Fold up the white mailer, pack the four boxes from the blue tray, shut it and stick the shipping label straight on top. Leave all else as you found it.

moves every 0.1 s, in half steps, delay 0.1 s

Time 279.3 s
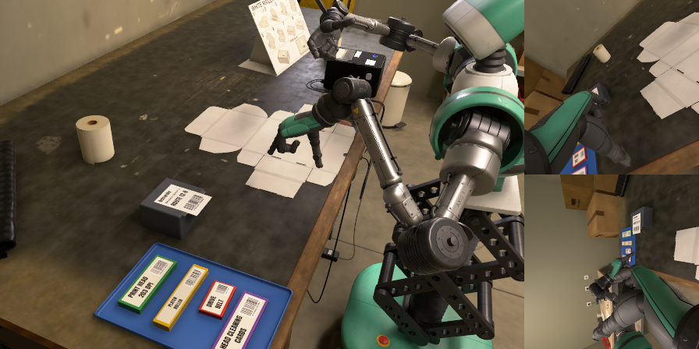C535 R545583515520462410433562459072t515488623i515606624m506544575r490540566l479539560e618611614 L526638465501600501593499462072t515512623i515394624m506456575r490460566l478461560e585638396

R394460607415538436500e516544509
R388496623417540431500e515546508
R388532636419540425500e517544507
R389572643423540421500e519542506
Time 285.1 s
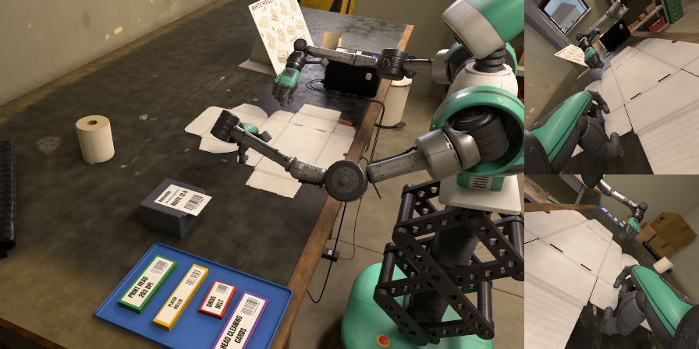C535 R532680608491598480460479411024t516520606i517574607m506544574r490540566l479539560e619636611 L501677526508597521467523408025t516481606i517426607m506456574r490460566l479461559e557647454

R500500500
hold
hold
R501512499 L499510499
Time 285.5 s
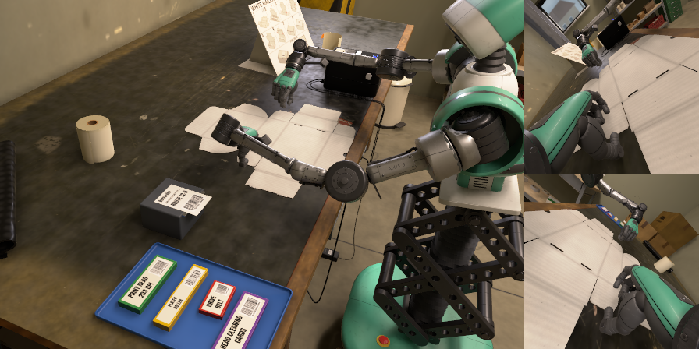C535 R532681608492598481460479411024t516520606i517574607m506544574r490540566l479539560e619636611 L501681527508598520467521408025t516481606i517426607m506456574r490460566l479461559e557647455

R501524499 L499522499
R501530499 L500528500
R501528499 L500524500
R501516499 L500514500
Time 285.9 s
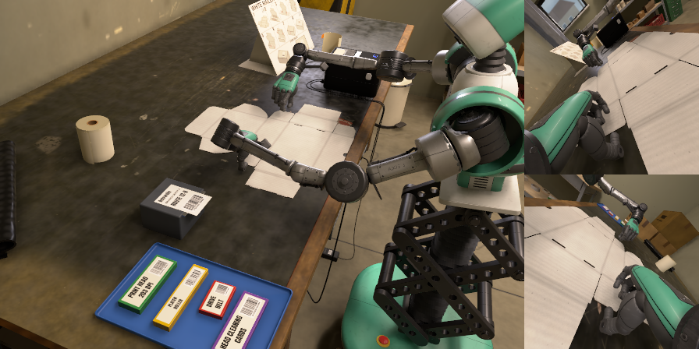C535 R532685608492598481460479411024t516520606i517574607m506544574r490540566l479539560e619637610 L501684526508598520467521408025t516481606i517426607m506456574r490460566l479461559e557648455

R501506499
hold
hold
L500508500500500500500
Rt501499501 L500510500
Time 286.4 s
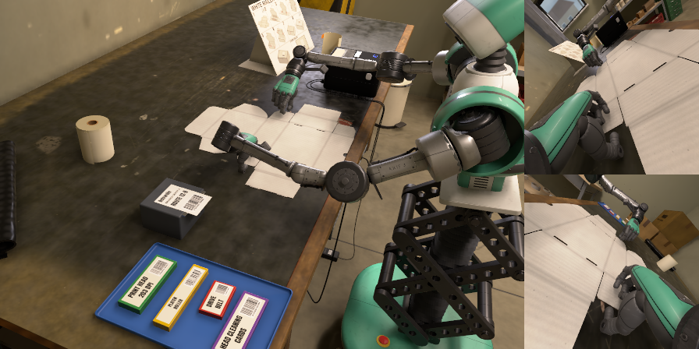C535 R533686608491598481460479411024t516520606i517574607m506544574r490540566l479539560e619638610 L501686526507598520467521408025t516480606i517426607m506456574r490460566l479461559e558648456

L500510500
hold
Rt502500501
Lt501501501
R499504499 L500510503
R497504492t502499501 L503508508t501502502
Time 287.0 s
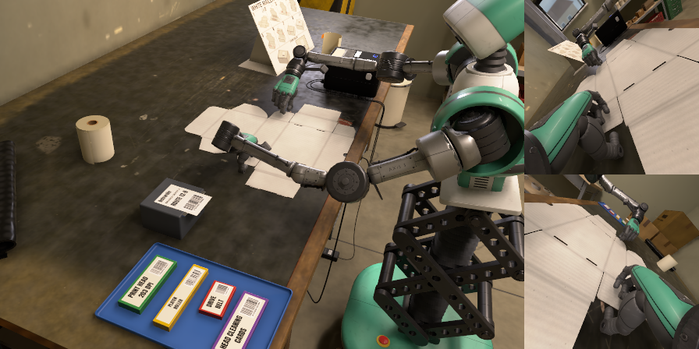C535 R533686608491598481460480411024t516520606i517574607m506544574r490540566l479539560e619638610 L501686526507598519466520408024t516480606i517426607m506456574r490460566l479461559e558648455

R493502483e503500505 L507504517
R490502481 L510502522
R492500482 L508502521t500501501
R494500486 L505502515
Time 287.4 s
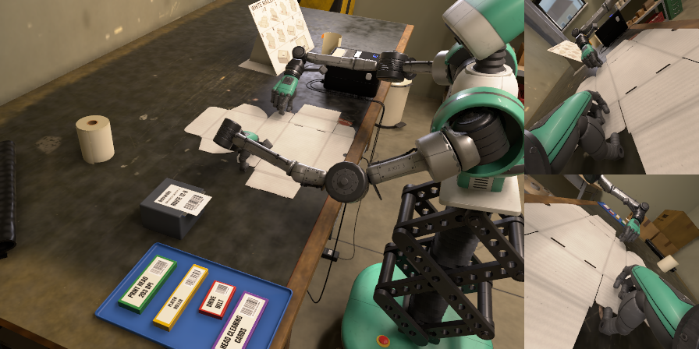C535 R532686605492598481460480411025t517519607i517574607m506544574r490540566l479539560e619638610 L502686529507598519467520408026t517481607i517426607m506456574r490460566l479461559e558649456

Lt500499500
Rt500503499 Lt500497500
Lt500496499
Rt500504498 L505504507
R497498492 L503500503t500495498
R497492492t501505498 L501494501t501494498
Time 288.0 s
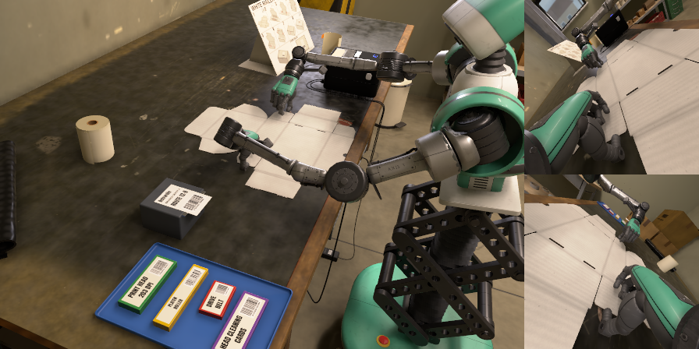C535 R531686605492598482460480411027t517517607i517574607m506544574r490540566l479539560e619638610 L502685530507598519467520408028t517484607i517426607m506456574r490460566l479461559e558649457

R497486492 L500488503t501494498
R498478490t500506498 L503480505
R498472487 L506472511t500494498
R495468485 L508468515t500493497
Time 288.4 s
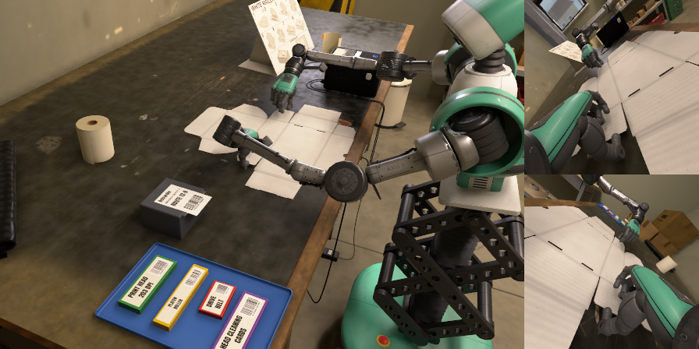C535 R531683604492598481460480411026t518518607i517574607m506544574r490540566l479539560e619638611 L502683529507598519467520408027t518483607i517426607m506456574r490460566l479461559e557648456

R493468481t500506498 L510468519
R492470476t500506498 L511470523t501493497
R490474475 L513472528
R490480478 L510480525
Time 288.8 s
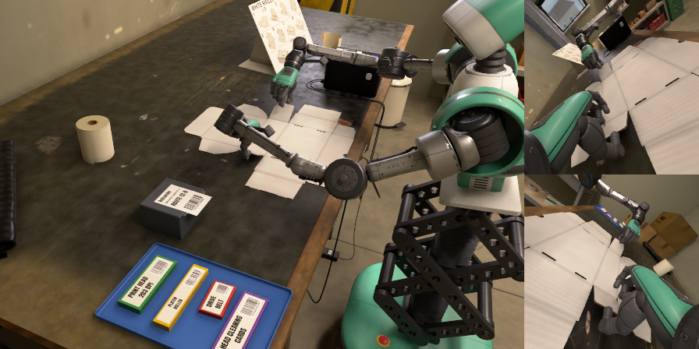C535 R530676602491598482460480411024t518520606i517574607m506544574r490540566l479539560e620636612 L503675531507598519467521408024t518479605i517426607m506456574r490460566l479461559e557647457

R500488500497500500500 L500490500501500499500
R510494528496500502500 L489498474504500498500t502499501
R517504542492500503500t499499501 L485504463508500497500t499502502
R516514536490500505500t499496501 L488514465508500497500t498504502
